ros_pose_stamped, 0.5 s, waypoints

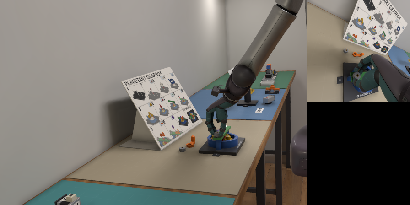R 451 -91 77, 1 1 -100, 93 -37 1, 16, tips 15 29 124, 24 60 124, 6 61 125, -10 43 56, -22 42 51. Camera -90 1127 467, 54 -82 -20, -84 -53 -8
pose: {position: {x: 0.4512, y: -0.0912, z: 0.0772}, orientation: {x: -0.828, y: -0.561, z: -0.007, w: 0.001}}
gripper: {position: 0.0163}
thumb: {thumb_x: 0.0151, thumb_y: 0.0293, thumb_z: 0.1243}
index: {index_x: 0.0243, index_y: 0.0604, index_z: 0.1245}
middle: {middle_x: 0.0064, middle_y: 0.0609, middle_z: 0.1247}
ring: {ring_x: -0.0101, ring_y: 0.0433, ring_z: 0.0559}
little: {little_x: -0.0218, little_y: 0.0418, little_z: 0.0506}

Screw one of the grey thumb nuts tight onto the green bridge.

pose: {position: {x: 0.4514, y: -0.0910, z: 0.0774}, orientation: {x: -0.999, y: 0.036, z: -0.002, w: 0.000}}
gripper: {position: 0.0015}
thumb: {thumb_x: 0.0163, thumb_y: 0.0430, thumb_z: 0.1203}
index: {index_x: 0.0223, index_y: 0.0564, index_z: 0.1235}
middle: {middle_x: 0.0060, middle_y: 0.0532, middle_z: 0.1215}
ring: {ring_x: -0.0102, ring_y: 0.0435, ring_z: 0.0557}
little: {little_x: -0.0214, little_y: 0.0418, little_z: 0.0506}
